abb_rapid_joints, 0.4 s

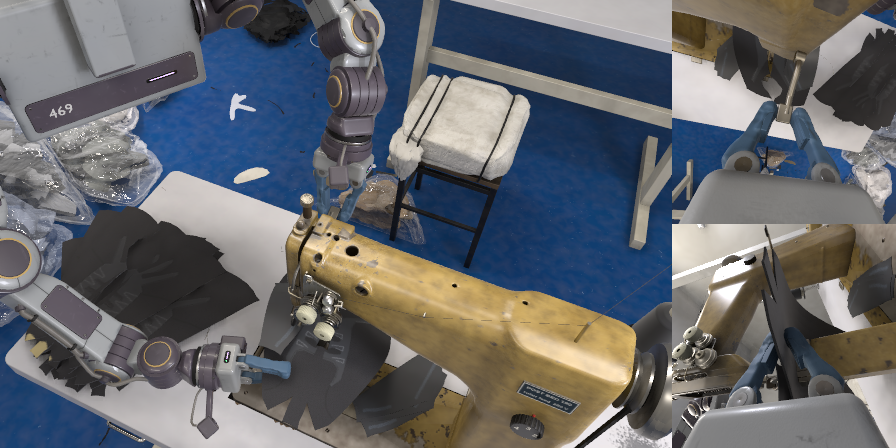R joints 56 11 62 46 -46 -9 -3, 526 20 191, 62 79 0, 0 0 -100, 2. L joints 151 0 -6 109 -22 -31 -49, 419 180 357, 16 -26 -95, -84 -53 0, 16. Torso joints 585. Base. Camera 849 -126 967, -51 37 -77, 56 83 2
T_ROB_R: MoveAbsJ [56.5,11.0,61.5,46.4,-46.3,-9.1,-3.2], vmax, fine, tool0;
T_ROB_R: g_MoveTo 1.9;
T_ROB_L: MoveAbsJ [150.6,0.1,-5.9,109.4,-22.2,-30.9,-49.4], vmax, fine, tool0;
T_ROB_L: g_MoveTo 15.8;
Set_torso [585.5];
Set_base [0.0,0.0,0.0];

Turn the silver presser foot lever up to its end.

T_ROB_R: MoveAbsJ [56.3,10.8,61.7,45.9,-46.3,-9.4,-3.1], vmax, fine, tool0;
T_ROB_R: g_MoveTo 0.0;
T_ROB_L: MoveAbsJ [150.6,0.3,-6.0,109.4,-22.5,-30.7,-49.9], vmax, fine, tool0;
T_ROB_L: g_MoveTo 55.8;
Set_base [0.0,0.2,0.0];
